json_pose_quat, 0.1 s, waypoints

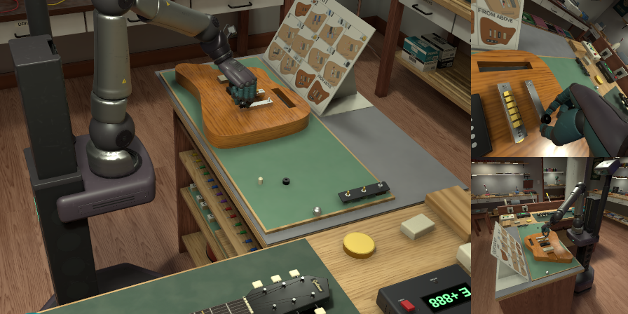R 452 61 939, 0 -2 -100, 62 -79 1, 8, tips 15 31 124, 15 63 126, 6 44 74, -10 40 66, -22 39 59. Base. Camera -184 -1321 1831, 33 74 -58, 92 -39 2
{"arm": {"position": [0.452, 0.061, 0.939], "rotation": [0.007, 0.945, 0.326, -0.003], "gripper": 0.008, "thumb": [0.015, 0.031, 0.124], "index": [0.015, 0.063, 0.126], "middle": [0.006, 0.044, 0.074], "ring": [-0.010, 0.040, 0.066], "little": [-0.022, 0.039, 0.059]}, "base": [0.000, 0.000, 0.000]}

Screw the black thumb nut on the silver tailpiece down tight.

{"arm": {"position": [0.452, 0.060, 0.939], "rotation": [0.007, 0.947, 0.321, -0.002], "gripper": 0.000, "thumb": [0.015, 0.035, 0.124], "index": [0.016, 0.057, 0.125], "little": [-0.021, 0.039, 0.059]}}
